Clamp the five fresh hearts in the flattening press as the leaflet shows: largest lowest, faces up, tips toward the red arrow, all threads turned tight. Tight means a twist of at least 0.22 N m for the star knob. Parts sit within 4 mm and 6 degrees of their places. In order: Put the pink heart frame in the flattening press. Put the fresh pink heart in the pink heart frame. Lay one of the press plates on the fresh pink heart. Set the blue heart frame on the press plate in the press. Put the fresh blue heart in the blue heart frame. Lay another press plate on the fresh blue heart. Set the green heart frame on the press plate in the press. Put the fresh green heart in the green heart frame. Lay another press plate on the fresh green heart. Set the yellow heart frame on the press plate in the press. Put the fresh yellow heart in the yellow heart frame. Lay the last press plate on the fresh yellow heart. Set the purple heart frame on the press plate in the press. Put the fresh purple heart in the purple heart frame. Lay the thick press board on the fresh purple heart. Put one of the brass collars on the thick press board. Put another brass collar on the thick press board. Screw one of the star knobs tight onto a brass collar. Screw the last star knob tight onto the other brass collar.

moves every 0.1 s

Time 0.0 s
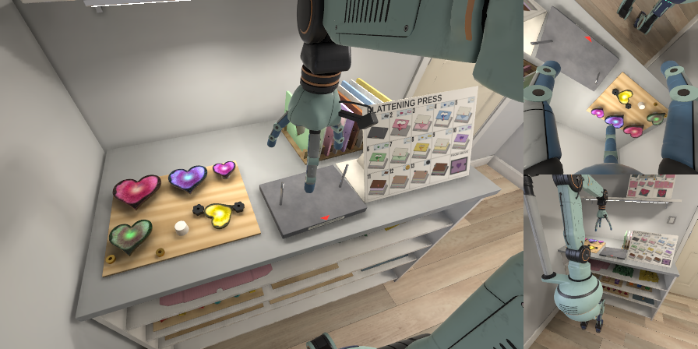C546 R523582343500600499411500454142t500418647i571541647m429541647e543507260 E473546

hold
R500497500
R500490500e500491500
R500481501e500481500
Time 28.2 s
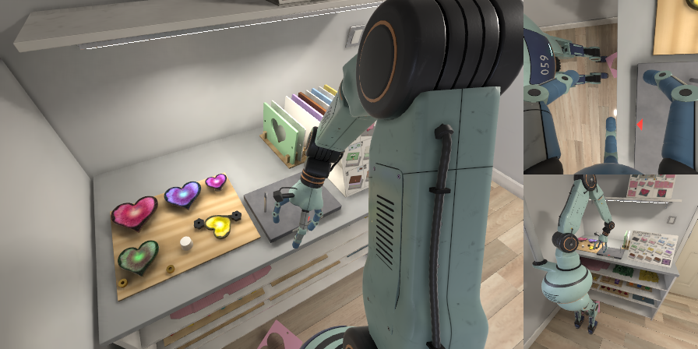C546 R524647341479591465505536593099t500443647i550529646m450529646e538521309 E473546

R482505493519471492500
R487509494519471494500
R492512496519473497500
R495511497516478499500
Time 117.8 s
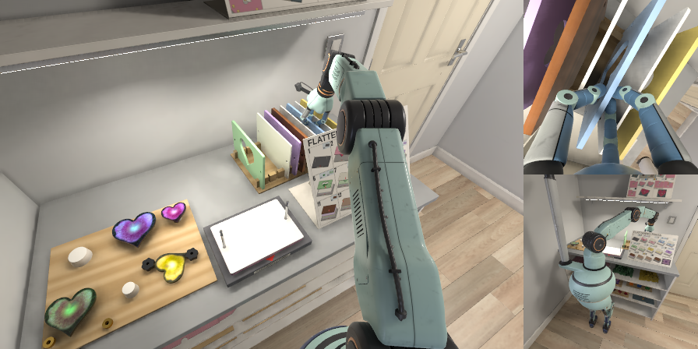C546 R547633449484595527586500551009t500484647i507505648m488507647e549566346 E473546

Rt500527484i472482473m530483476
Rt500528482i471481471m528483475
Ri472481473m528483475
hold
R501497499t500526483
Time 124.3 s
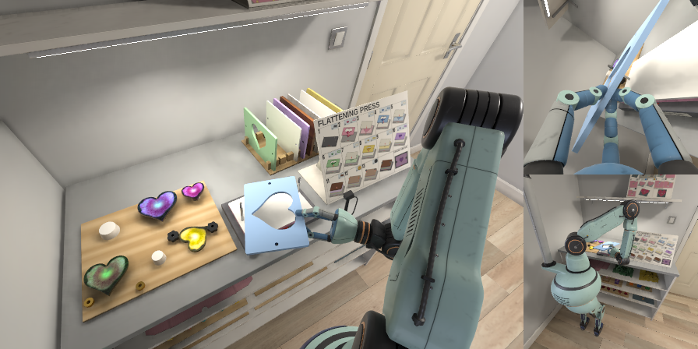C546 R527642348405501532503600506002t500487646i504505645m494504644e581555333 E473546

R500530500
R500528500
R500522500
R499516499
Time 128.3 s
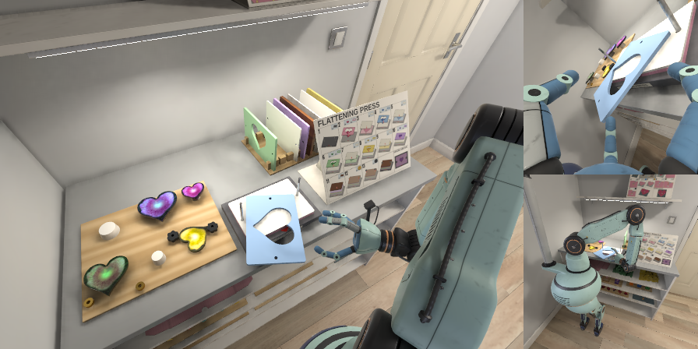C546 R544648342404509526514597518117t500443647i573544638m451528646e594560327 E473546

R504449476517487485500i479486508
R499456478518483483500i478486507
R492468483518479482500i486491504
R486480487518476482500
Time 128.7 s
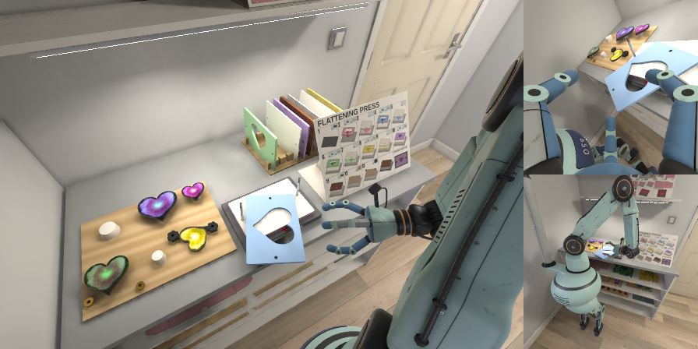C546 R542632333405530506529582548100t500442647i552530646m451528646e581533313 E473546

R483489490517475482500i497498501
R481494492516475483500
R480498493515475483500
R479500494515476482500
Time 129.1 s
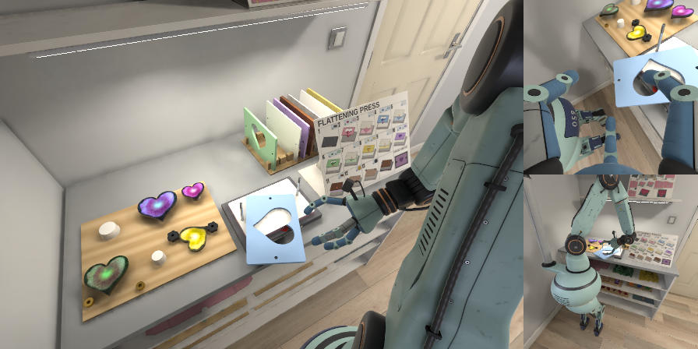C546 R535631329417553485526562574098t500442647i550529647m451528646e563521306 E473546

R478501495516476482500
R477502495516476482500
R476503496515476482500
R475505497516476483500
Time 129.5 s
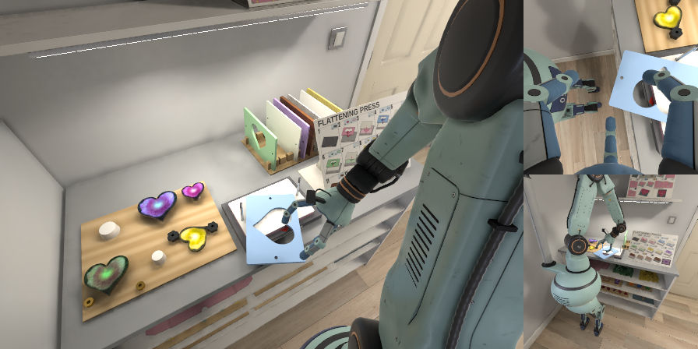C546 R526633326443578474508537593098t500442647i550529647m451528646e547513294 E473546

R474508498516476483500
R471512500516476483500
R468517503517477483500
R466522507517477483500
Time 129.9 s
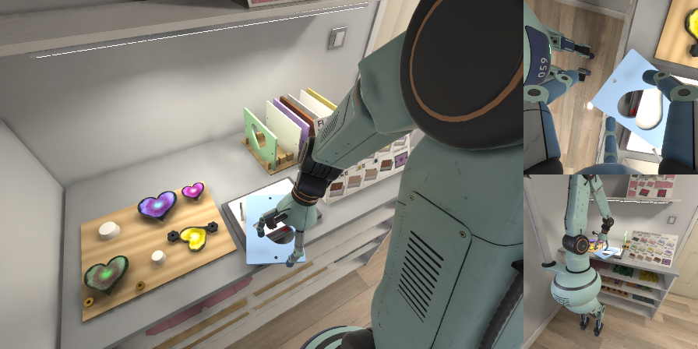C546 R512640327480596483475512596098t500442647i550529647m451528646e537511286 E473546

R464526511517477484500
R468525512515481488500
R476519509511486492500
R487511505507492496500
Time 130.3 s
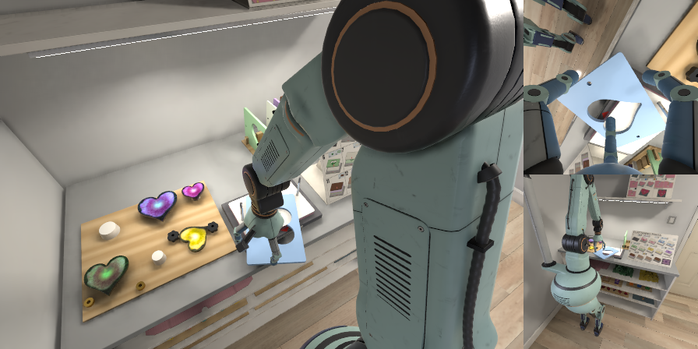C546 R501650332499600499452501588098t500442647i550529647m451528646e527514291 E473546

R495504502
hold
R501500500500500500500
hold
hold
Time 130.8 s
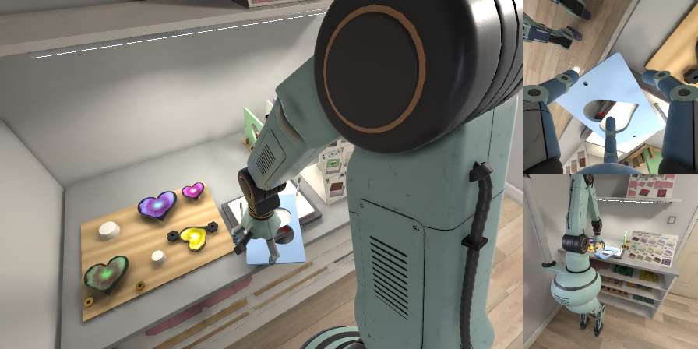C546 R500650332500600500451499587098t500442647i550529647m451528646e525514292 E473546

R502510498500501500500
R504520497500502499500
R503521498
R502517499499501500500
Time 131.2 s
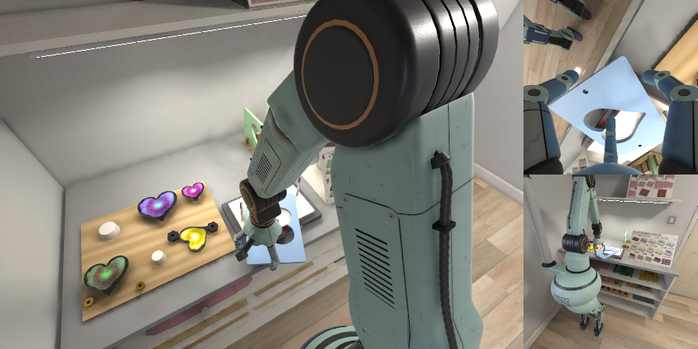C546 R501658331500600500452500588098t500442647i550529647m451528646e523517296 E473546

R501514499
R500512500
R500507499
R500502500
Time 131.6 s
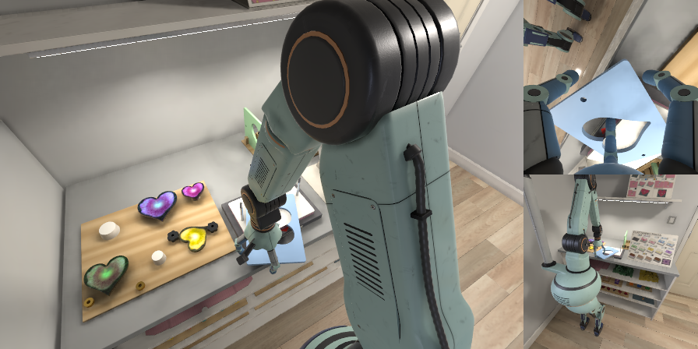C546 R502662331500600500453501588098t500442647i550529647m451528646e520520300 E473546

hold
hold
Rt500504500i496498500m505497500
hold
hold
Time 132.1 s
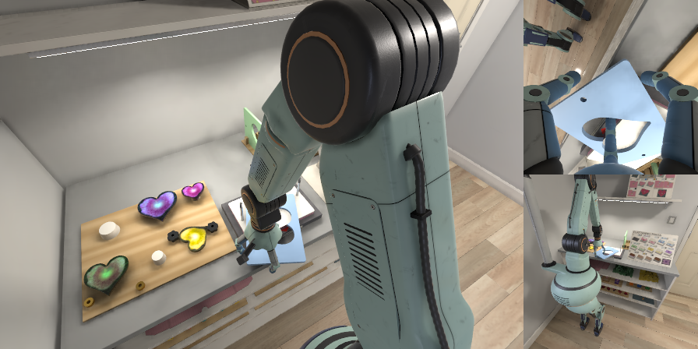C546 R502662331500600500453500588093t500445647i547527647m454527646e520520301 E473546

Rt500502500i496498500m505498500
Rt500502500i496498500m505498500
Ri500500499m501500500
Rt500503500i501501500m499500500
Rt500504500
Rt500504500
Rt500505500
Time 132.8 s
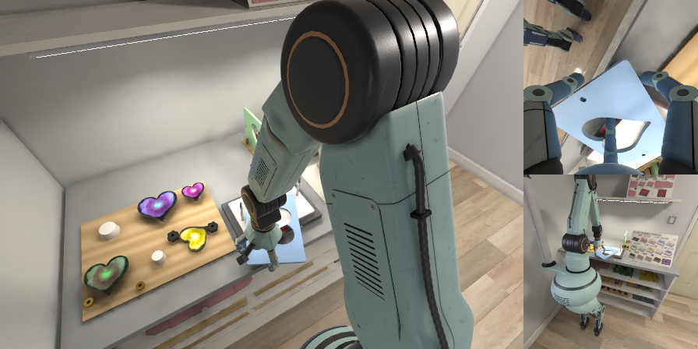C546 R502662331500600500453500588088t500451647i547527647m455526647e520520301 E473546

Rt500505500
Rt500505500
Rt500505500
Rt500501500m501500500
Rt500511498i485491499m515492499
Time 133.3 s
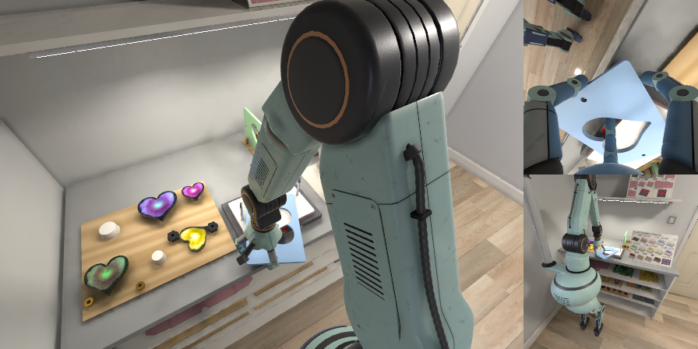C546 R502662331500600500453500588084t500456647i547527647m455526647e520520301 E473546

Rt500521494i471483494m529483493
Rt500530490i462478488m538478487
hold
Rm538479487
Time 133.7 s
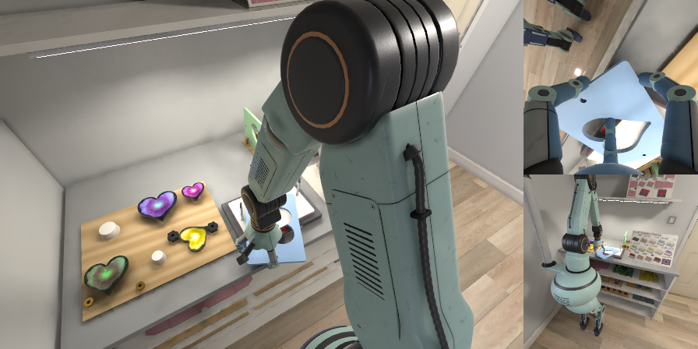C546 R502662331500600500453500588078t500459646i544525647m456525646e520520301 E473546

Rt500527491
R500493500
R500481500
R500471500
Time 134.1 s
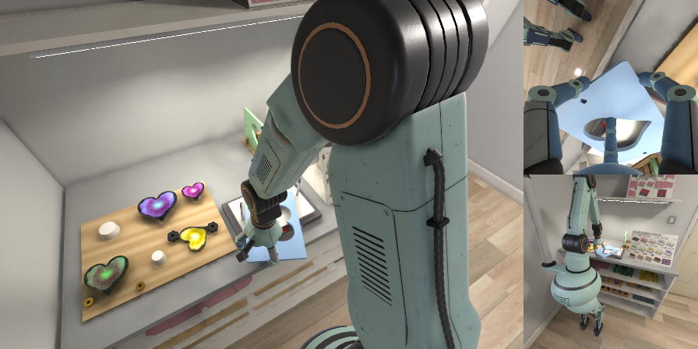C546 R502657331500600499453501588078t500459646i544525647m457525647e522518298 E473546

R500465500i463481488m537477486
R500464500
R501464501501499500500
R503467505501494500500
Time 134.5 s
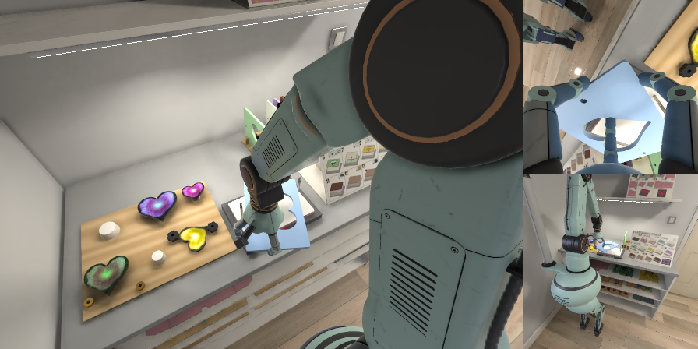C546 R502641331500600500451500587078t500459646i544525647m456525646e530511286 E473546

R507473511500487499500
R511483517500480499500
R514492521501475499500
R515497522501473499500
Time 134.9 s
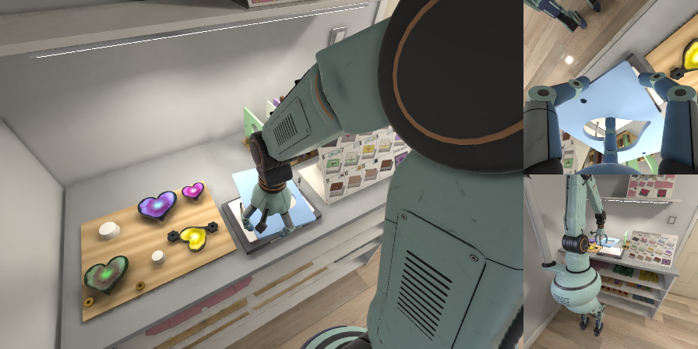C546 R507635339500600499426500567078t500459646i544525647m456525646e533510283 E473546

R514499521501473500500
R514499520501472500500i463482488
R514499520502472499500
R513499520502472499500
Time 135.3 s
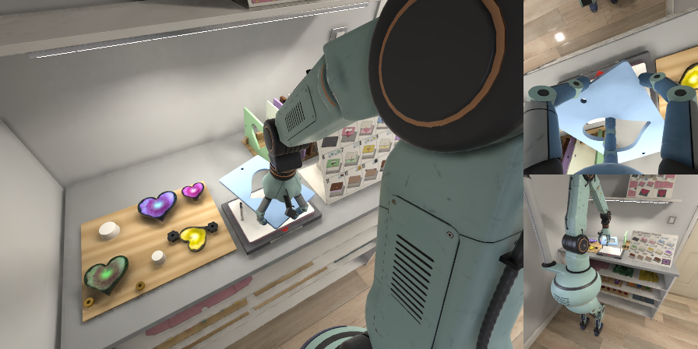C546 R512635347500600500407500536078t500459646i544526647m456525646e533512288 E473546

R513500519501472500500
R513499519501472500500
R513499519501472500500
R513499519501473500500
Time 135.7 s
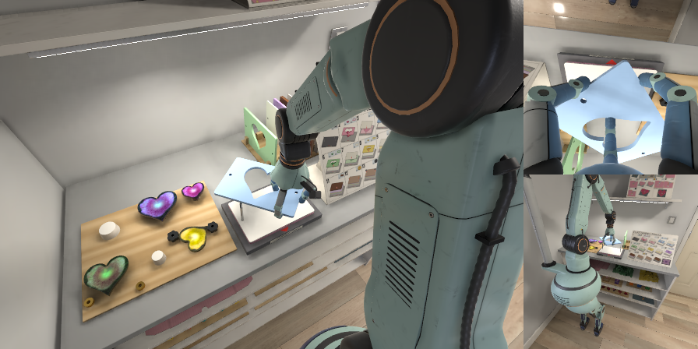C546 R519634356500600499401500488078t500459646i543526646m456525646e534513293 E473546

R514499520502472500500
R514499521502472500500
R514499520501472500500
R514499521501472500500
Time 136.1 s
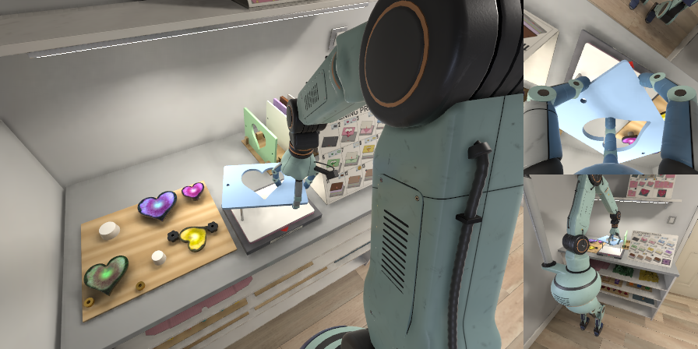C546 R525634366500600500415500447078t500459646i543526646m456525646e535516299 E473546

R515499522501473500500
R513502519501477500500
R509505513501483500500
R506505508501490500500
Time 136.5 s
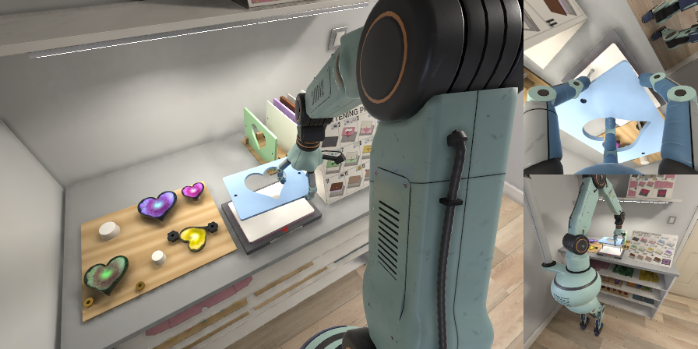C546 R530636373500600501435501424078t500459646i543526646m456525646e536519304 E473546

hold
R500500500500499501500
hold
hold
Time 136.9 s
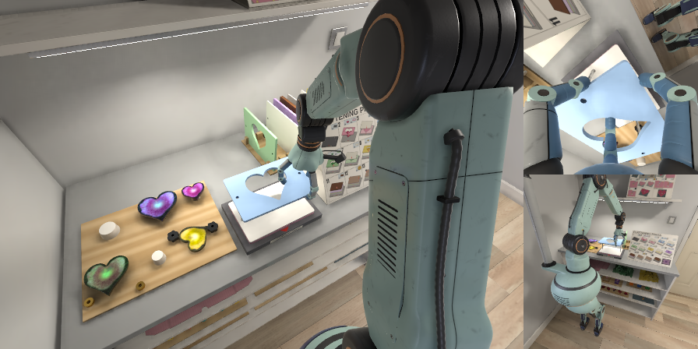C546 R530636373500600501437500422078t500459646i543526646m456525646e537519305 E473546

R503505502499498502500
R505510504498496503500
R504509503
R502504501499498502500
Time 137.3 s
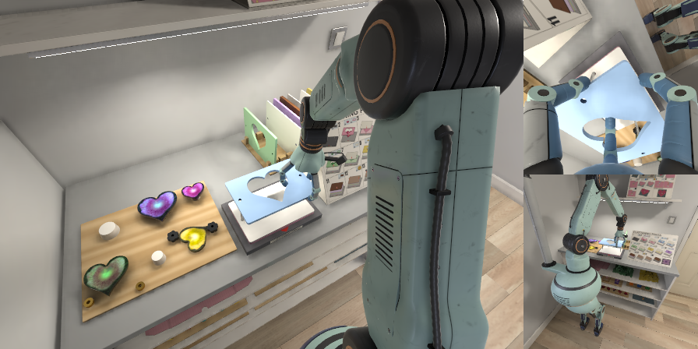C546 R532640374498600499440497420078t500459646i543526646m456525646e537521308 E473546

R501502500500499501500
R500503500
R500504500
R500504500
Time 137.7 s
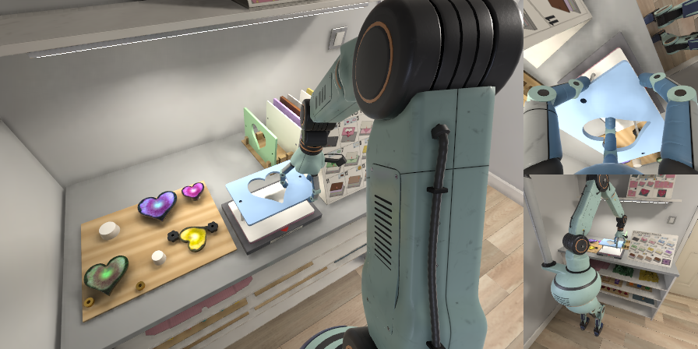C546 R532641374497600499441497420078t500459646i543526646m456525646e538522309 E473546

hold
hold
R500500500
R500500500
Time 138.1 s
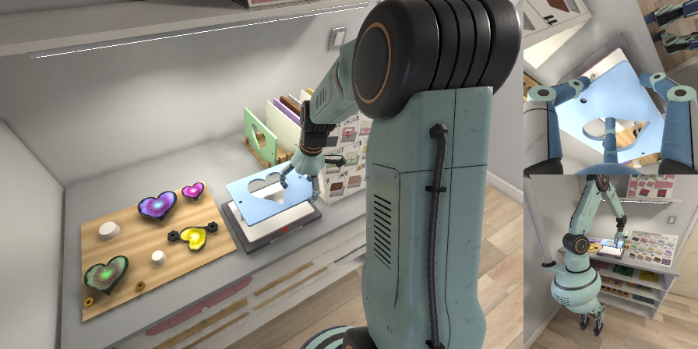C546 R532642374497600499441497420078t500459646i543526646m456525646e537522310 E473546

R500501500
R500510500
R500520500499500501500t500526492
R500527500
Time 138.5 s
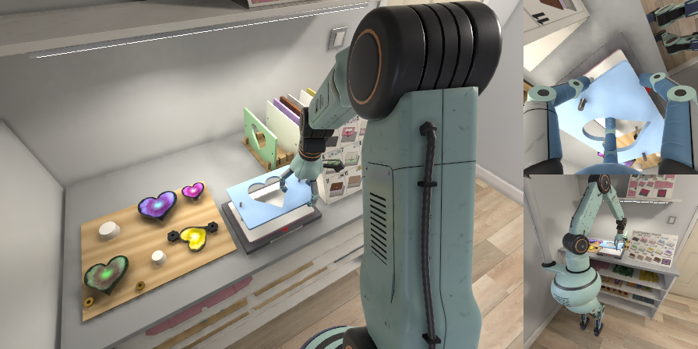C546 R532648374497600498441497420078t500459646i543526646m456525646e537524313 E473546

R500530500500499500500
R500527500500499500500
R500522500
R500514500
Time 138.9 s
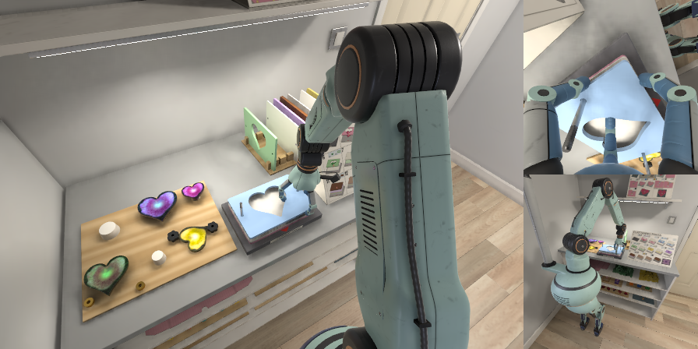C546 R532660374498600498441497419078t500459646i543526646m456525646e536530320 E473546

R500509500
hold
hold
hold
R500500499500500500500t500520495i472486493m529483492
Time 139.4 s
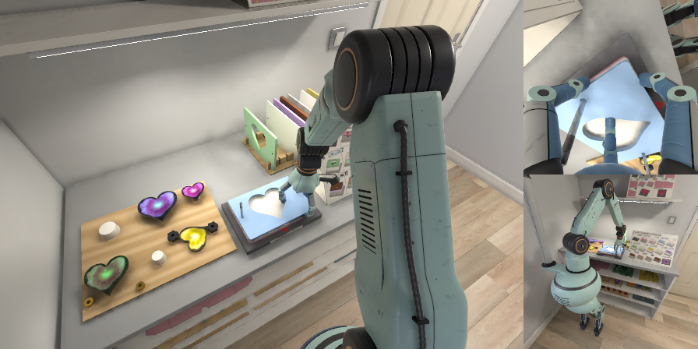C546 R532661375498600498441497419078t500459646i543526646m456525646e536531321 E473546

Rt500507499i490495499m510494499
R500500500t500499500i501500500m499501500
Rt500497500i503501500m498502500
Rt500495500i504502500m496502500
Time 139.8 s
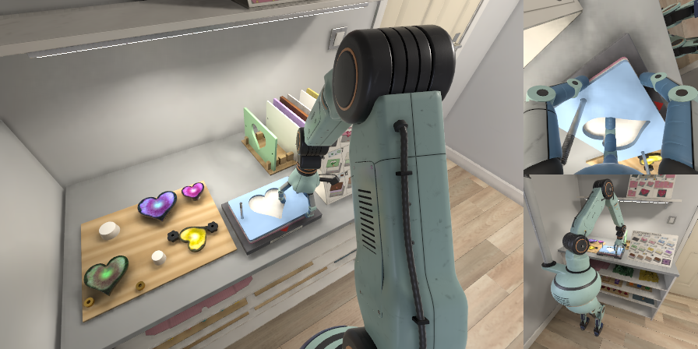C546 R532661375498600498441497419083t500457646i545527647m454526647e536531321 E473546

Rt500482500i511506500m489507500
Rt500482500m489507500
Rt500488500i505502500m495503500
Rt500497500i499499500m502499500
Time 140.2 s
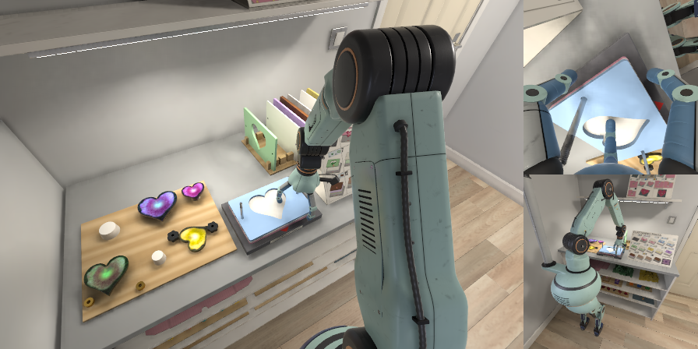C546 R532661375498600498441497419108t500440646i554532647m445532647e536531321 E473546

Ri497498500
hold
R500498500
R500495500
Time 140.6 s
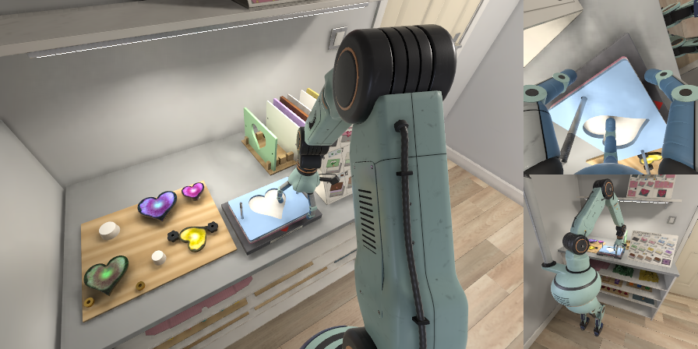C546 R532661375498600498441497419104t500440646i552530647m448530647e536531321 E473546

R500484500
R500471500
R500461500
R499457500499502500500
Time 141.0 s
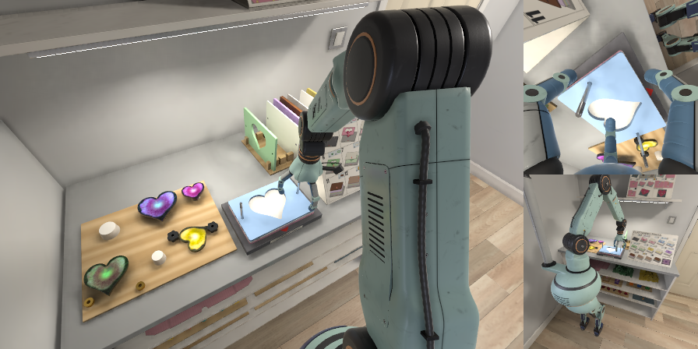C546 R532647375498600498441497419104t500440646i552530647m448530647e537525314 E473546

R497459500499511500500
R494464500499520499500
R491474500499528499500
R488484500499534499500
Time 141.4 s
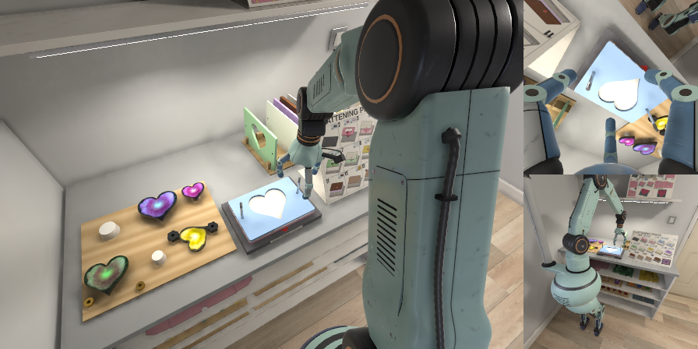C546 R529633375498600498417497444104t500440646i552530647m448530647e537520306 E473546

R481490500499535500500
R473492500499534500500
R466494499499534500500
R461496499499533500500
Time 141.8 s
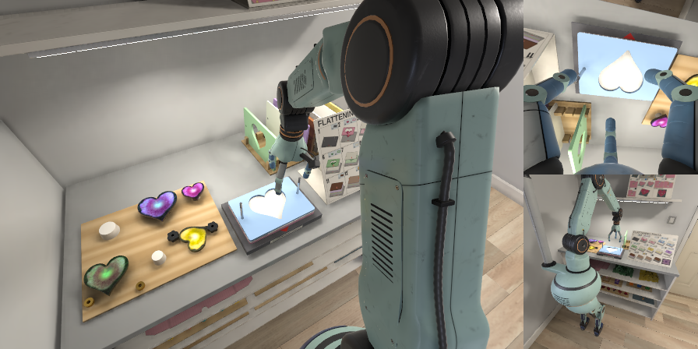C546 R516630374498600498400498493104t500440646i552530647m448530647e533519305 E473546

R458497499499532500500
R456498499499531500500
R454499499499531500500
R452500499500531500500
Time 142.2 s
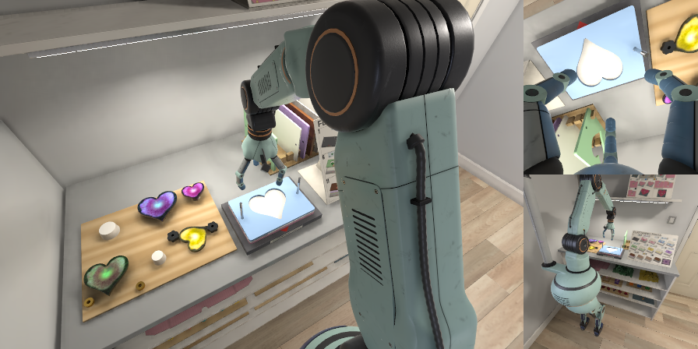C546 R496629374499600498408500540104t500440646i552530647m448530647e526521306 E473546

R452500499500531500500
R450501499500531500500
R449502499500532500500
R449503499500532500500
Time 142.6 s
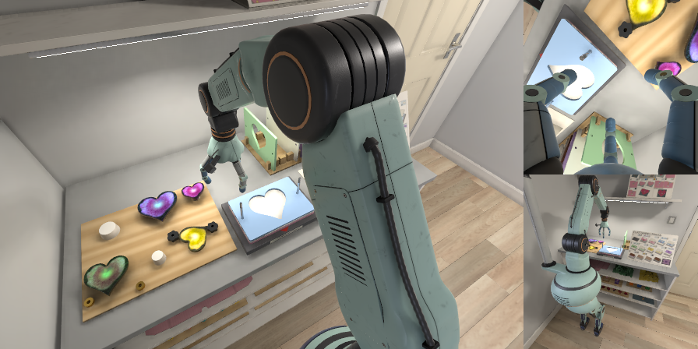C546 R474630373500600498438501578104t500440646i552530647m448530647e516526308 E473546

R447504499500532500500
R446506498500532501500
R446510499500532501500
R445513499500533500500
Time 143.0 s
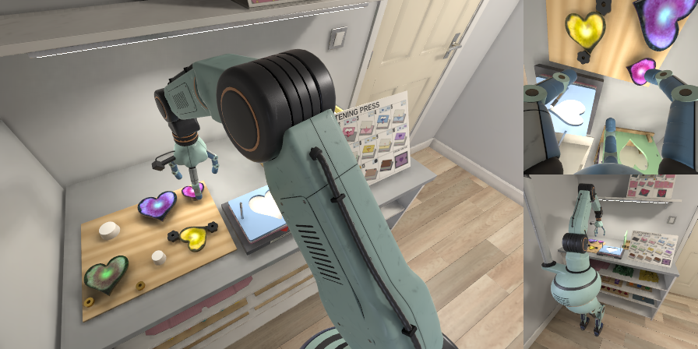C546 R453632373500600499476501597104t500440646i552530647m448530647e504535312 E473546

R444518499500534500500
R444522499501534501500
R446527499501534501500
R449529499501534501500
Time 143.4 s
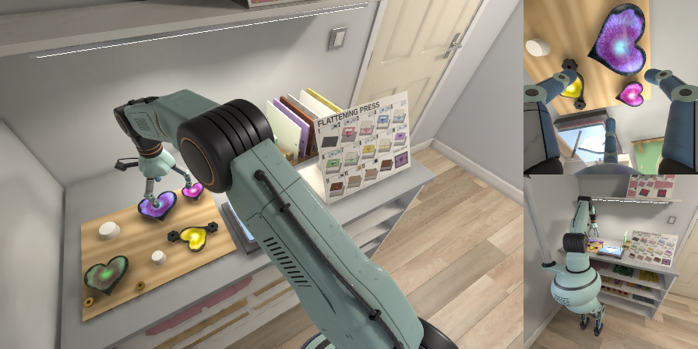C546 R426643372501600499534500594104t500440646i552530647m448530647e488552315 E473546

R459524499501527501500
R472517500501518501500
R486509501500509501500
R496503501500503501500
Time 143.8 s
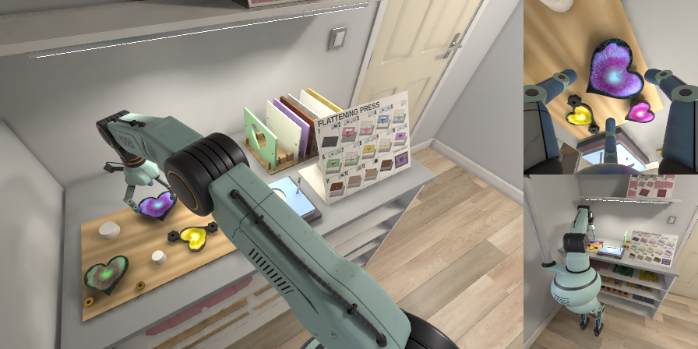C546 R416649372500600500555500584104t500440646i552530647m448530647e479567317 E473546

hold
hold
R501511499t500501500i497498500m503499500
R502522499t500508501i487493500m512493500
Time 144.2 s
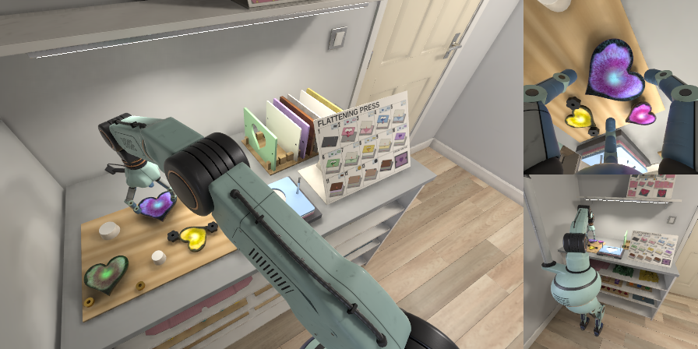C546 R416651372500600500555500584103t500440646i552530647m448530647e479567317 E473546

R501524499500499500500t500502500i496498500m504498500
R501520499t500511500i486492499m514492499
R500518500t500498500i506503500m495503500
R500516500
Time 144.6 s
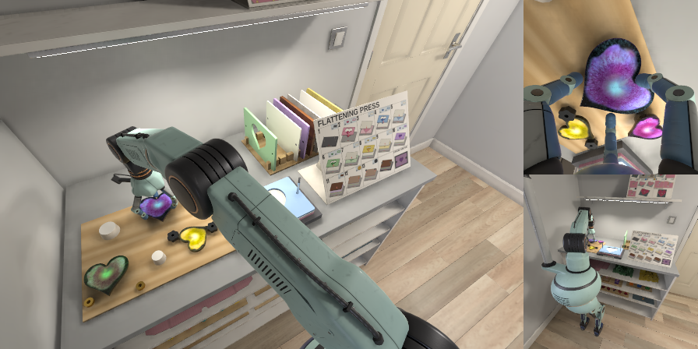C546 R416662372500600500554500584086t500447647i543525647m456525647e478571318 E473546

R500509500t500494500i509505500
hold
R500500500
hold
Rt500507500i496498500m504498500
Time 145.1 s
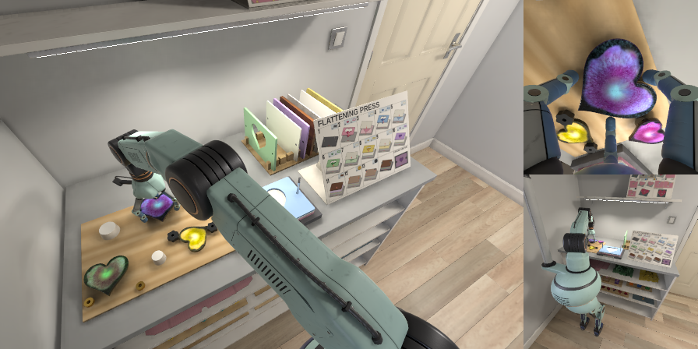C546 R416663372500600500554500584099t500442647i550528647m450529647e478572318 E473546

hold
Ri496498500
Rt500501500i496498500m504498500
Ri496498500m504498500
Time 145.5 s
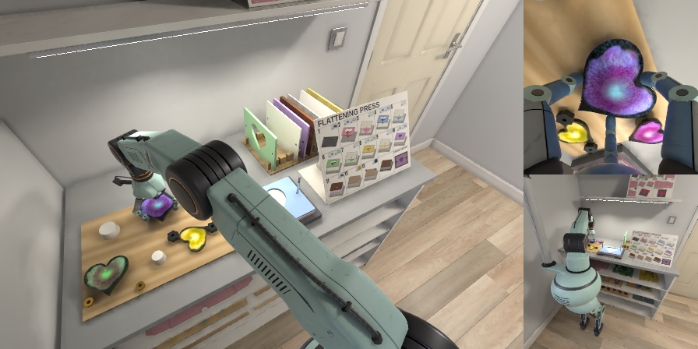C546 R416663372500600500554500584088t500448647i546526647m455526647e478572318 E473546

Rt500501500i496498500m504498500
Rt500504500i499500500m504498500
Rm500500499
Rt500501500i497499500m502499500
Rt500504499i492495499m507496499
R500498500t500506499i489493499m510494499
R501490500i490494499
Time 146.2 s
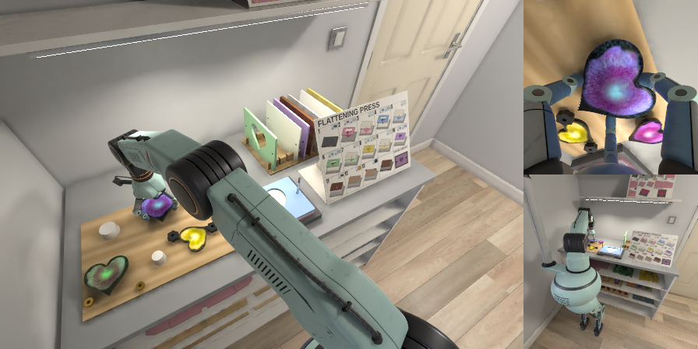C546 R416663372500600500554500584084t500450647i544525646m457525647e478572318 E473546

R503482501500500499500
R513480503500500497500m509496499
R525483506500500494500
R539485510501500491500
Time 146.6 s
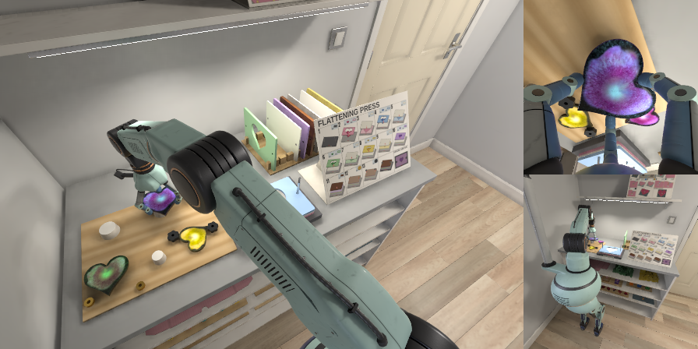C546 R422655373504600500554497584083t500450647i544525646m457524647e481566318 E473546

R550488512501499488500
R555488513501498489500
R556487513502498491500
R556484514504498497500
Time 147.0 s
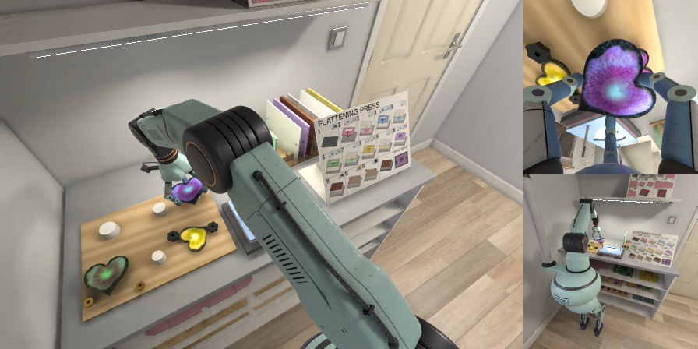C546 R446650379519598503551488585083t500450647i544525646m457524646e489555319 E473546

R555483513506498503500
R554481512508497510500
R553481510509496515500
R555486503506497515500
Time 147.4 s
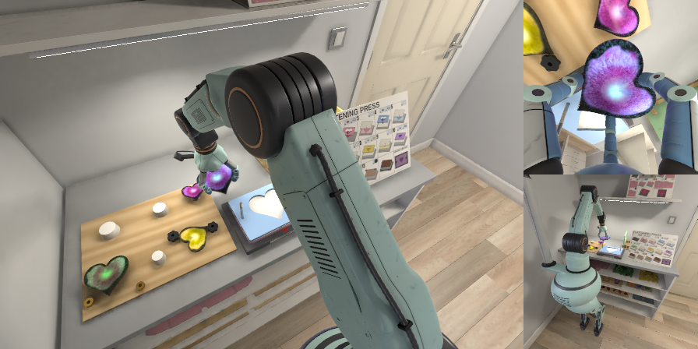C546 R469642384505599515549485586083t500450647i544525646m457524646e508534314 E473546

R558493496501498511500
R557503488496500505500
R554511482492501500500
R551517479490502496500
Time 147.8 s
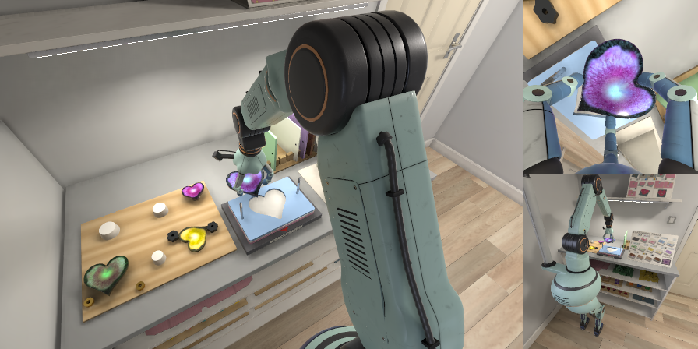C546 R491642381494599512549492587083t500450647i544525646m457524646e522525310 E473546

R546520479490502495500
R530523485492501496500m509497499
R514523492
R504515498
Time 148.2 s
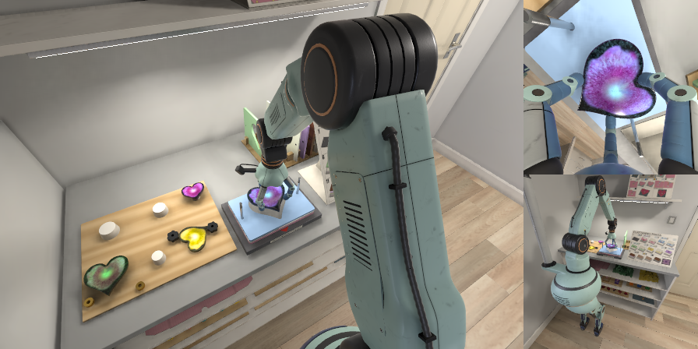C546 R507651373499600500551500586083t500450647i544525646m457525646e526527314 E473546

hold
R500500500500500499500
hold
hold
